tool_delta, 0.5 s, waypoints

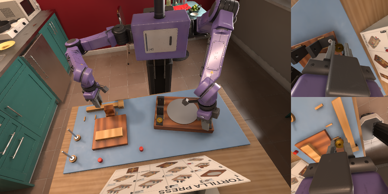R -319 604 494, 0 100 -1, 11 1 99, 27. L 232 604 331, 19 97 -15, -59 -1 -80, 29. Base. Camera 709, -7 76 65, 100 9 0

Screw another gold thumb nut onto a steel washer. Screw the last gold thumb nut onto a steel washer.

R357537488500499420473 L505462506512500458472 B500500500
